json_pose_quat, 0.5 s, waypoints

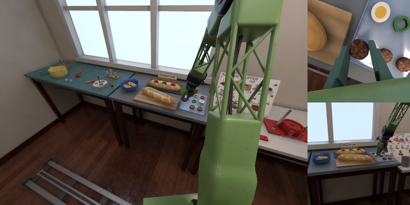R 750 -105 66, 34 5 -94, 15 -99 0, 37. Base. Camera 26 188 620, 78 -6 -62, -7 -100 0
{"arm": {"position": [0.750, -0.105, 0.066], "rotation": [0.012, -0.982, -0.072, -0.172], "gripper": 0.037}, "base": [0.000, 0.000, 0.000]}

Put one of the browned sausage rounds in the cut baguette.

{"arm": {"position": [0.783, -0.056, 0.095], "rotation": [-0.006, -0.985, 0.032, -0.171], "gripper": 0.035}}
